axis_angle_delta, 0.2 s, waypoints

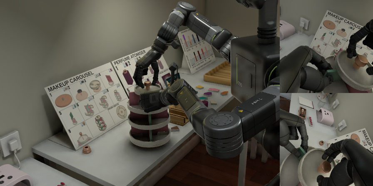R 415 -190 1054, 0 -1 -100, 98 22 0, 38, tips 15 20 124, 24 73 125, 6 73 125, -10 40 66, -22 39 59. L 426 -118 1003, -8 -81 -57, -99 10 0, 1, tips 15 -38 124, 23 -53 126, 6 -54 125, -10 -43 56, -22 -42 51. Base. Camera 628 1063 1524, -13 -92 -37, -99 16 -6

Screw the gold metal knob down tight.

right position: 0.0 0.0 0.0; rotation: 0.02 0.00 1.00 24.4; gripper: 3.8; thumb: 0.0 0.0 0.0; index: 0.0 0.0 -0.1; middle: 0.0 0.0 0.0; ring: 0.0 0.0 0.0; little: 0.0 0.0 0.0
left position: 0.0 0.0 0.0; rotation: -0.49 0.66 -0.57 0.1; gripper: 0.0; thumb: 0.2 -1.8 -0.7; index: -0.2 1.1 -0.5; middle: -0.1 0.8 -0.4; ring: 0.0 0.0 0.0; little: 0.1 0.1 0.1
base: 0.0 0.0 0.0
